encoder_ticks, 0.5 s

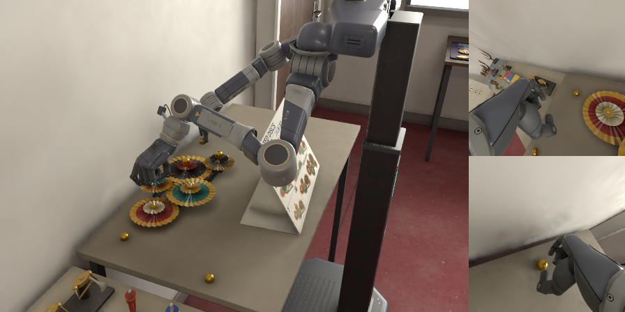R joints 4 61 -102 45 38 -73 115, 591 -118 818, 0 0 -100, 62 -79 0, 22, tips 16 21 106, 16 73 108, 7 43 74, -10 40 66, -22 39 59. L joints 85 59 -84 100 26 -86 67, 443 481 1003, -1 0 -100, -54 -84 1, 19, tips 16 -23 107, 17 -71 108, 6 -43 74, -10 -40 66, -21 -39 59. Torso joints 685. Base. Camera -201 1402 1735, 34 -79 -50, -92 -40 0
2097,2744,883,2565,2480,1214,3356,22,16,21,106,16,73,108,7,43,74,-10,40,66,-22,39,59,3013,2721,1089,3191,2345,1071,2806,19,16,-23,107,17,-71,108,6,-43,74,-10,-40,66,-21,-39,59,685,0,0,2048

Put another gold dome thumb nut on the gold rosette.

2075,2722,888,2516,2472,1245,3355,22,16,21,107,17,73,107,7,43,74,-10,40,65,-21,39,59,3013,2721,1089,3191,2345,1070,2806,19,16,-23,107,17,-72,108,6,-44,73,-10,-40,66,-21,-39,59,685,0,0,2048
